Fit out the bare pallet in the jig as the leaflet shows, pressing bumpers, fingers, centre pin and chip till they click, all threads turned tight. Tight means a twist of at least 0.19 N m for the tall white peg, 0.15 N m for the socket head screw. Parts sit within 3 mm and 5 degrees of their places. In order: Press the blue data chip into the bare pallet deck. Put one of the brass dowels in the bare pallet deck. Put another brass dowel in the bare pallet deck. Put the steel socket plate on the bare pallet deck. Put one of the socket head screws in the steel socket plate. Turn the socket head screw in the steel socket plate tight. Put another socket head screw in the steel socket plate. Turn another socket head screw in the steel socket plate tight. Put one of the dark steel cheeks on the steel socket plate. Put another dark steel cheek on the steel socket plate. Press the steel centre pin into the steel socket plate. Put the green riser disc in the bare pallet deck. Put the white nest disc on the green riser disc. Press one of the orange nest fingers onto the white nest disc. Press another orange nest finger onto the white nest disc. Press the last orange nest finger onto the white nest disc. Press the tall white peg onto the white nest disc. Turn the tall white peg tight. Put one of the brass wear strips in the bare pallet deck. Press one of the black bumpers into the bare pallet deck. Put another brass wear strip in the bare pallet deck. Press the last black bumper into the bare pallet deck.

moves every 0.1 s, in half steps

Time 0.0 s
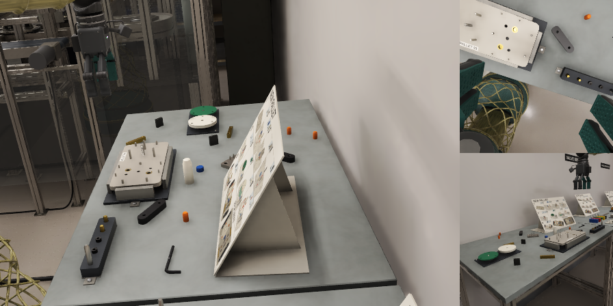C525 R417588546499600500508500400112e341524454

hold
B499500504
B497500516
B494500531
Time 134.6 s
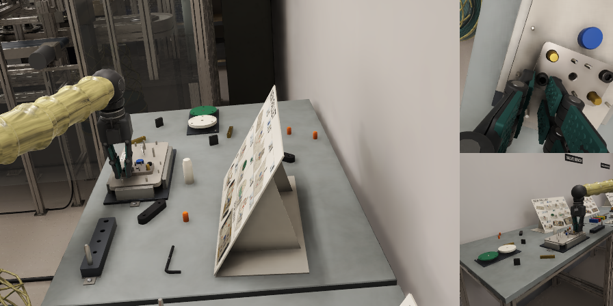C525 R415649563500600500600500510016e380582448

R490498500500558500500
R485498504500588500500
R485498507502598501500
R486498510502600501500
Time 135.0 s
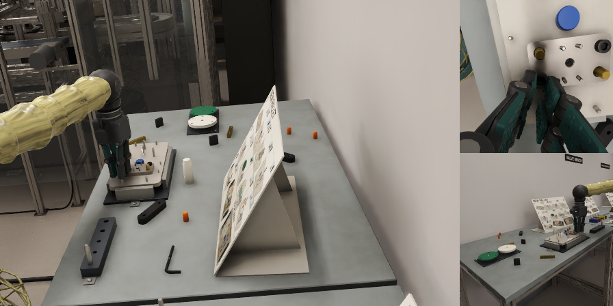C525 R412649563500600500589500455012e380581447

R486498512502600501500
R490498515502598501500e507498507
R491498516502598501500e509502509
R494496515502600501500e509498509
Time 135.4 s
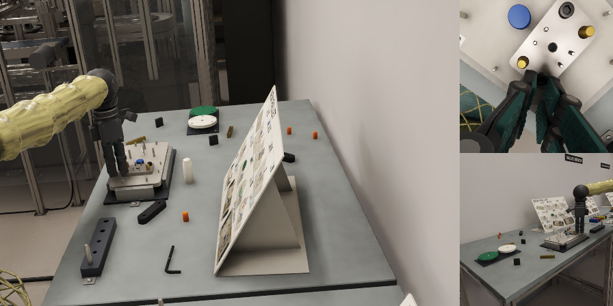C525 R410649566501600500535500406012e382581449

R497496515502598501500e509492511
R499496509502566501500e506496509
R500496503500526500500
hold
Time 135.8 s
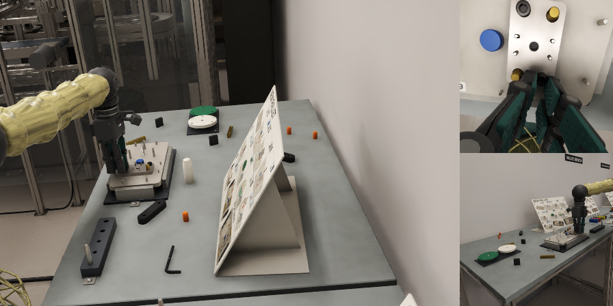C525 R410649569500600500488500401012e384580451

hold
R500498490501458498510
R501498484501418498504
R503498482498402499500
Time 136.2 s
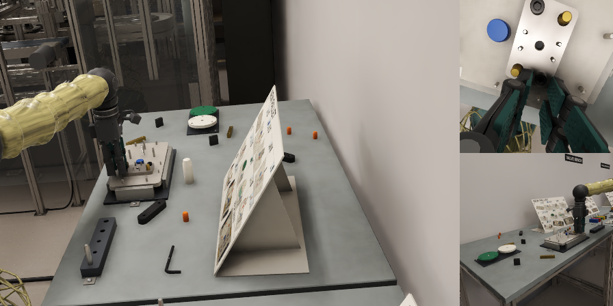C525 R410649567500600501517501401022e382580449

R505500489498400499500
R509498491498400499500e495508494
R510498490498400499500e494510491
R511500491498400499500e496506495
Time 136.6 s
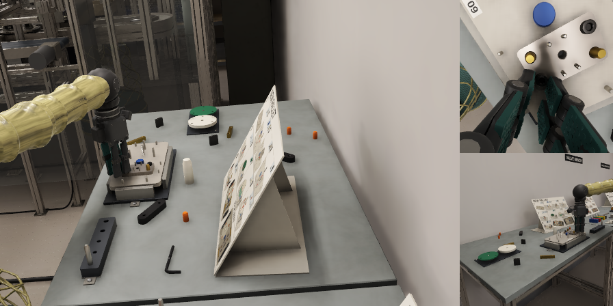C525 R411649564500600500580500440016e380581448

R515500493500402500500
R515498496500402500500
R511498498498420499500
R506500499498458499500
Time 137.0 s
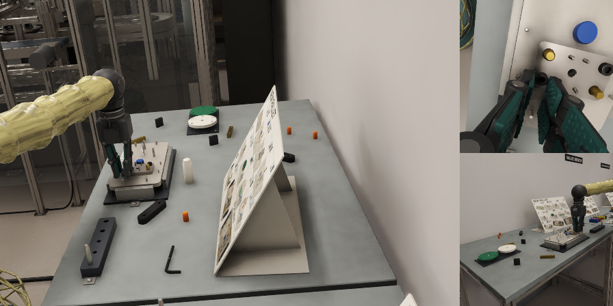C525 R414649563500600500600500499016e380581448

hold
hold
hold
R493498503500542500484
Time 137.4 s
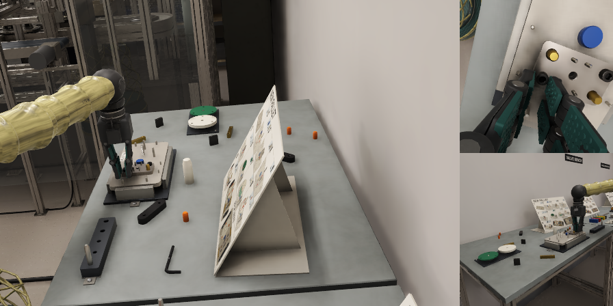C525 R415649563500600500600500509016e380581448

R485498504500582500500
R484498506500598500500e500504497
R484498509502600501500e500506497
R485498511502600501500
